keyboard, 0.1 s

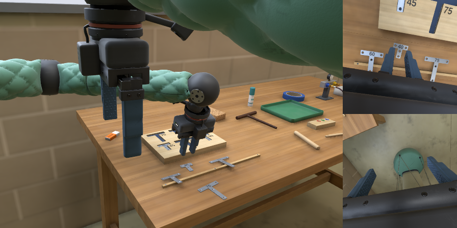R -66 158 339, 0 100 0, 41 0 -91, 110. L 62 400 712, -11 97 22, 89 0 46, 22. Camera 461, 1 37 93, 100 -3 0

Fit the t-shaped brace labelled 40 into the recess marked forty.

L> d3 f6 s4
